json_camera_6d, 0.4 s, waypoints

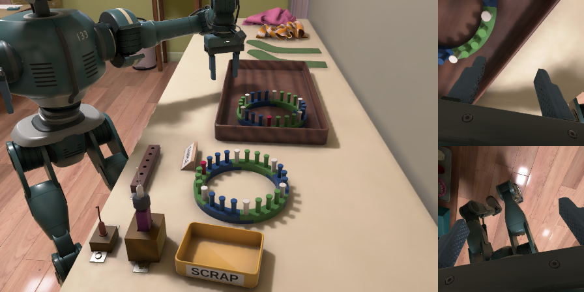R -501 -69 751, 0 86 52, -91 22 -35, 110. L 16 -222 1122, 1 86 51, -95 17 -27, 60. Base. Camera 554, 0 -86 -52
{"right": {"position": [-0.501, -0.069, 0.751], "rotation": [0.416, 0.467, -0.780, -0.909, 0.218, -0.355], "gripper": 0.110}, "left": {"position": [0.016, -0.222, 1.122], "rotation": [0.318, 0.482, -0.816, -0.948, 0.173, -0.267], "gripper": 0.060}, "base": [0.000, 0.000, 0.000]}

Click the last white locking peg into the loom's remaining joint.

{"right": {"position": [-0.501, -0.069, 0.751], "rotation": [0.416, 0.466, -0.780, -0.909, 0.218, -0.355], "gripper": 0.110}, "left": {"position": [0.010, -0.226, 1.121], "rotation": [0.317, 0.486, -0.815, -0.948, 0.169, -0.268], "gripper": 0.060}, "base": [0.000, 0.000, 0.000]}
